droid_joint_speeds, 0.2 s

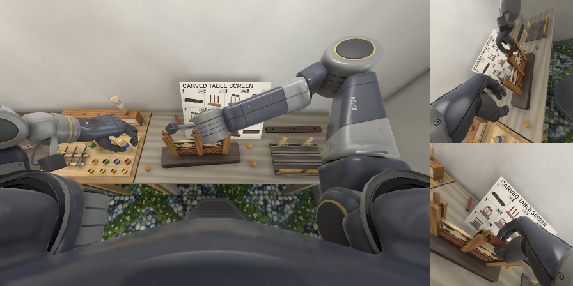R joints 7 95 -104 113 52 -86 106, 397 28 240, 2 -2 -100, 100 8 2, 13, tips 15 34 125, 24 62 125, 7 62 126, -10 42 56, -22 42 51. L joints 98 54 -59 130 93 -100 -22, 301 275 311, 0 0 -100, -69 72 0, 19, tips 15 -30 125, 24 -64 125, 7 -64 126, -10 -40 66, -21 -40 59. Torso joints 651. Base. Head 0 62. Camera 97 1 713, 47 0 -88, 0 -100 0

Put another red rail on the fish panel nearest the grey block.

[-0.03, -0.20, -0.20, -0.06, -0.25, 0.08, 0.09, 1.00, 0.000, 0.000, 0.000, 0.000, 0.000, 0.000, 0.000, 0.000, 0.000, 0.000, 0.000, 0.000, 0.000, 0.000, 0.000, -0.01, 0.00, 0.00, 0.00, 0.00, 0.00, 0.00, 0.80, 0.000, 0.000, 0.000, 0.000, 0.000, 0.000, 0.000, 0.000, 0.000, 0.000, 0.000, 0.000, 0.000, 0.000, 0.000, -0.001, 0.000, 0.000, 0.00, 0.00, 0.00]
